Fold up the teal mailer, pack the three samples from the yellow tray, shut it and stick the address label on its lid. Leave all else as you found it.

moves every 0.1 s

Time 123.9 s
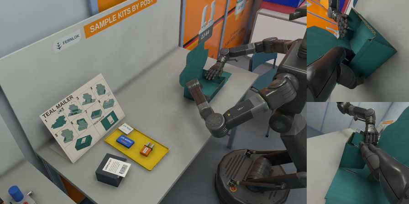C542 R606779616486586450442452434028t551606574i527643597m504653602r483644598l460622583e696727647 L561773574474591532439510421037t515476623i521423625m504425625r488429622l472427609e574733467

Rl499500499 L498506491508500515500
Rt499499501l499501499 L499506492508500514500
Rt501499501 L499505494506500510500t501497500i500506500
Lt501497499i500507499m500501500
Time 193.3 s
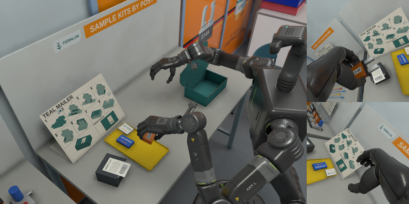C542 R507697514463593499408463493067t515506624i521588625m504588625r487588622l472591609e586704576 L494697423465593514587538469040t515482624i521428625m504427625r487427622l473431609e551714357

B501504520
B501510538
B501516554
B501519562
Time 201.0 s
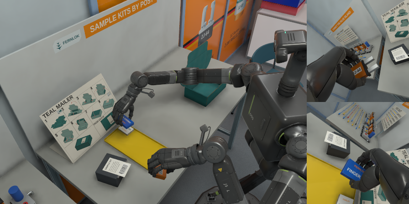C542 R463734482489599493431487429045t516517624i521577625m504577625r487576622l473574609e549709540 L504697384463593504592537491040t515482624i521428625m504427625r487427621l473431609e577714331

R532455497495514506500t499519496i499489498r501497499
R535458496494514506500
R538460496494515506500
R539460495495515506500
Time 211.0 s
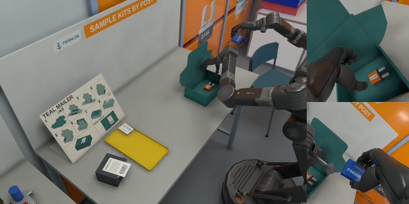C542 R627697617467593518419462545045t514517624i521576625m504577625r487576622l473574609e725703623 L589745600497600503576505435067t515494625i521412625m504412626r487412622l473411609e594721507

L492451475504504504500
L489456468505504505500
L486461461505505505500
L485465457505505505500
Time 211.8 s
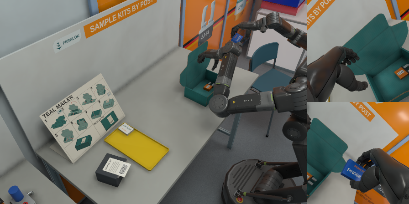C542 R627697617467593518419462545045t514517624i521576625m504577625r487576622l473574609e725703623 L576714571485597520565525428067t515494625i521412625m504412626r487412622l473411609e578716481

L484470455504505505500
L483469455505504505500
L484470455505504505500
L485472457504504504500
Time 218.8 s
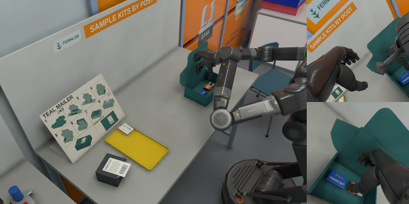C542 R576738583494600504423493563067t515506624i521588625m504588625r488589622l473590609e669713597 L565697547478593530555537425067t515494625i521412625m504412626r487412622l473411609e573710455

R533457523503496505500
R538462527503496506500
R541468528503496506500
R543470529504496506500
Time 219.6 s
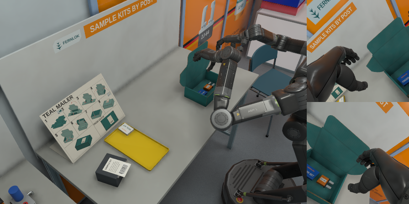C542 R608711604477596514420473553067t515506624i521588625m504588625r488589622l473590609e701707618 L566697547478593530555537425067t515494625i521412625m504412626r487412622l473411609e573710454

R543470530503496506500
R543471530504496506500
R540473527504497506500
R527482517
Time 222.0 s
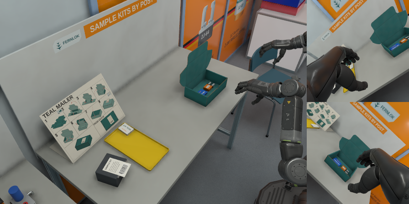C542 R656697556464593512413462532067t515506624i521588625m504588625r488589622l473590609e752703579 L607697477473592527567538436067t515494625i521412625m504412626r487412622l473411609e630710387

B455507516
B465506512
B475504509
B486502506
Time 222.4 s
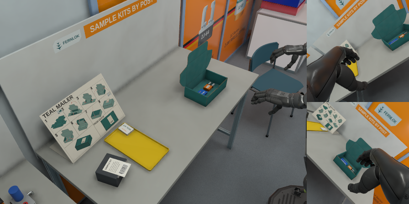C542 R665697542464593511412462528067t515506624i521588625m504588625r488589622l473590609e759703569 L619697461472592526569538439067t515494625i521412625m504412626r487412622l473411609e645710372

B497501502
B505500500
B512500500
B519500502
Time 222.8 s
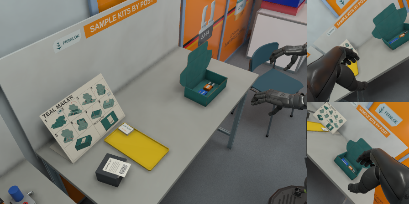C542 R663697543464593510412463528067t515506624i521588625m504588625r488589622l473590609e757703569 L617697462472593525570538439067t515494625i521412625m504412626r487412622l473411609e644710372

B525500503
B531500503
B537500503
B543500503
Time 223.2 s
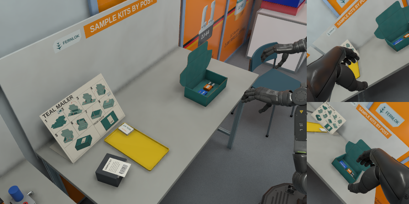C542 R652697548464593510411462527067t515506624i521588625m504588625r488589622l473590609e746703575 L607697466471592525570538440067t515494625i521412625m504412626r487412622l473411609e634710377

B548500504
B552501505
B557501506
B560501505
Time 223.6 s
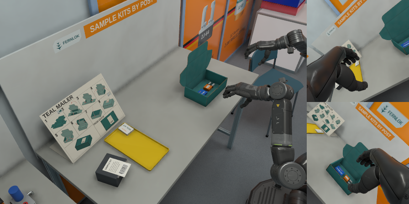C542 R631697557464593510411463526067t515506624i521588625m504588625r488589622l473590609e725703586 L587697475471593525571538441067t515494625i521412625m504412626r487412622l473411609e616710386

B563500505
B566500506
B567501506
B568501506
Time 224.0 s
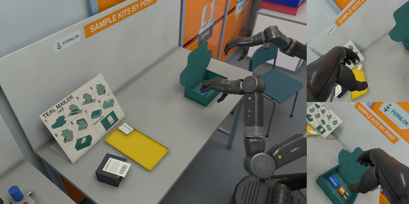C542 R606697568464593509411463525067t515506624i521588625m504588625r488589622l473590609e699703598 L563697485471593524572538442067t515494625i521412625m504412626r487412622l473411609e593710397

B567501506
B567500506
B567501506
B564501506
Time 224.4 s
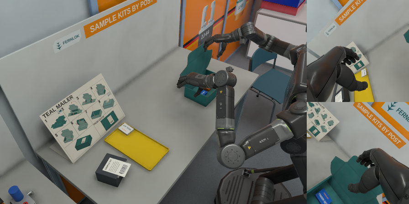C542 R578698579464593508410463523067t515506624i521588625m504588625r488589622l473590609e672703611 L537697495471593524573538443067t515494625i521412625m504412626r487412622l473411609e570710407

B562501506
B558500505
B554500505
B551500504
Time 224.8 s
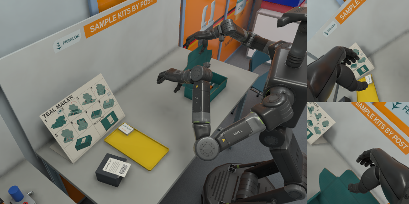C542 R555697588464593508410463522067t515506624i521588625m504588625r488589622l473590609e647703621 L515697504470593523574538444067t515494625i521412625m504412626r487412622l473411609e548710416

B546500504
B541500504
B535500503
B529500502
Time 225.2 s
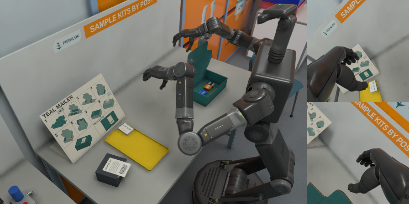C542 R537698595464593507410463521067t515506624i521588625m504588625r488589622l473590609e630703629 L499698510470593523574538445067t515494625i521412625m504412626r487412622l473411609e533710422

B522501502
B515501502
B509500501
hold
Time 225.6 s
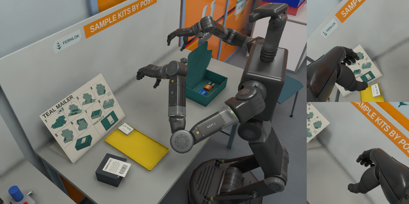C542 R531697597463593507409463520067t515506624i521588625m504588625r488589622l473590609e623703631 L492697512470593523575538445067t515494625i521412625m504412626r487412622l473411609e527710425

hold
hold
hold
hold
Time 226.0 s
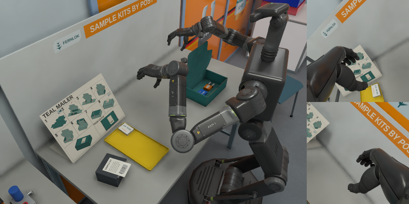C542 R531697597463593507410463520067t515506624i521588625m504588625r488589622l473590609e623703631 L493697512470593523575538445067t515494625i521412625m504412626r487412622l473411609e527710425

hold
hold
hold
L487516496498500497500t500502500i500498500m500498500r500498500l499497499
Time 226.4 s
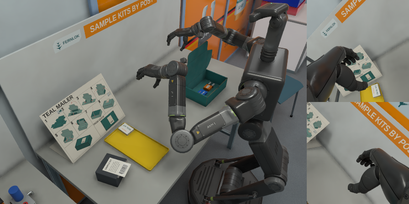C542 R531697597463593507409463520067t515506624i521588625m504588625r488589622l473590609e623703631 L492697512470593523575538445067t515494625i521412625m504412626r487412622l473411609e527710425

L472533492495501493500t500508500i500493500m500492500r500493500l499492497
L463544489494501491500t500511500i500489500m500489500r500489500l500492497
L463542489495501492500l500492497
L464544490494500492500i500496500l500495498
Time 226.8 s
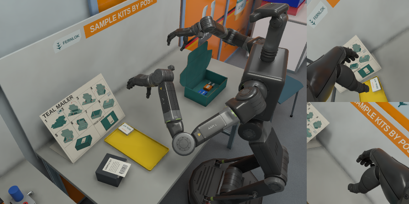C542 R531697597463593507410463520067t515506624i521588625m504588625r488589622l473590609e623703631 L479713509480597516577525442087t515504625i521402626m504402626r487402622l473404606e529714423

L465543490494500492500
L467544491494500492500
L470545492495501492500
L477549494495501493500
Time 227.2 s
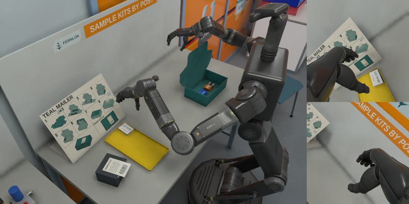C542 R531697597463593507410463520067t515506624i521588625m504588625r488589622l473590609e623703631 L466732506492599507579511440089t515505625i521401626m504401626r487401622l472401605e529716427

L486551496495500494500
L495547498
L499537499
L502521500
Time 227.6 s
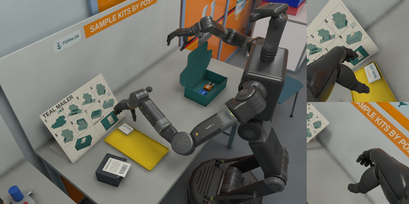C542 R531697597463593507409463520067t515506624i521588625m504588625r488589622l473590609e623703631 L462751505498600502579503439089t515505625i521401626m504401626r487400622l472401605e531721430

L501507500
L501499500
hold
hold
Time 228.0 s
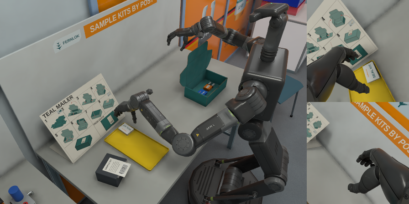C542 R531697597463593507410463520067t515506624i521588625m504588625r488589622l473590609e623703631 L462753505497600502579504439089t515505625i521401626m504401626r487400622l472401605e531722430

L497509503500502500500
L494519505500503500500
L493525507500504499500
L494525506500504500500
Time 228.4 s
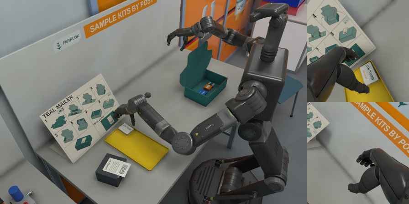C542 R531697597463593507410463520067t515506624i521588625m504588625r488589622l473590609e623703631 L459760507498600502577503436089t515505625i521401626m504401626r487400622l472401605e531724433

L496525504
L498525502
L499522501
L500520500
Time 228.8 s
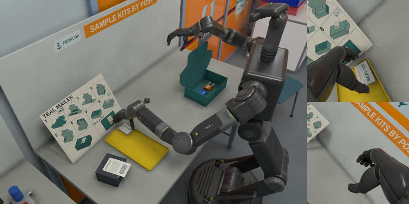C542 R531697597463593507410463520067t515506624i521588625m504588625r488589622l473590609e623703631 L458771508498600502576503435089t515505625i521401626m504401626r487400622l472401605e532727435

L501518500
L502514499
L504508497
L507502494
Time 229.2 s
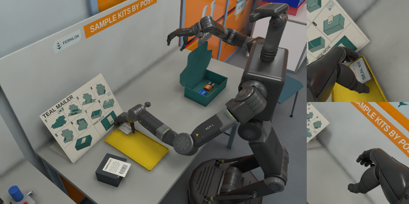C542 R531697597463593507410463520067t515506624i521588625m504588625r488589622l473590609e623703631 L459776508497600502576503435089t515505625i521401626m504401626r487400622l472401605e534729436

L509499492
L509499493
L508503494
L506505496e502499494
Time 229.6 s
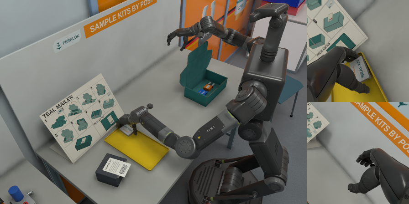C542 R531697597463593507410463520067t515506624i521588625m504588625r488589622l473590609e623703631 L462777505497600502576503435089t515505625i521401626m504401626r487400622l472401605e536730432

L503504498
hold
hold
Lt500498500i500502500m500502500r500503500l500501500
Lt500492500i500508500m500507500r500508500l500505502
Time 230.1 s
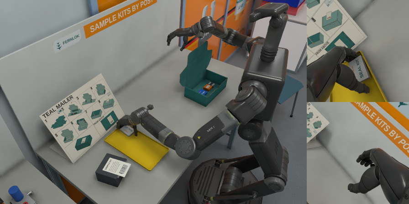C542 R531697597463593507409463520067t515506624i521588625m504588625r488589622l473590609e623703631 L462778505497600502576503435089t515505625i521402626m504401626r487401622l473401605e536730431

Lt500489500i500511500m500511500r500511500l500507503
Lt500498500i499500500m500500499r500504500l500504502
Lt500492500i500503500m500502499r500504500l500505502
Lt501484500i500507500m500502499
